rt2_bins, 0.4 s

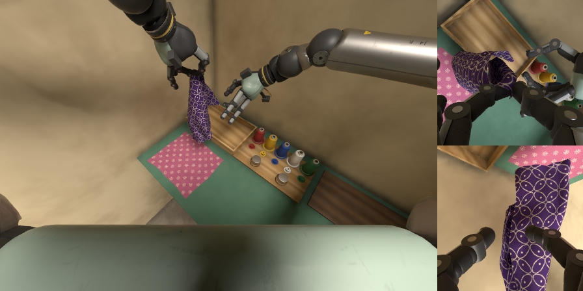R 583 -32 1095, 19 72 -66, -98 9 -18, 31, tips 0 -25 145, 23 96 135, 0 24 146, -23 102 129. L 544 64 1220, 45 -30 -84, -5 -95 32, 0, tips 0 10 144, 23 -78 145, 0 -4 144, -23 -78 145. Base. Head 0 56. Camera 124 0 1455, 56 0 -83, 0 -100 0

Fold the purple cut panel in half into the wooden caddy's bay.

0 130 137 121 128 128 128 196 128 129 128 128 130 126 128 127 128 128 128 128 128 128 128 128 128 128 255 128 128 128 128 128 128 128 128 128 128 128 128 128 128 128 128 128
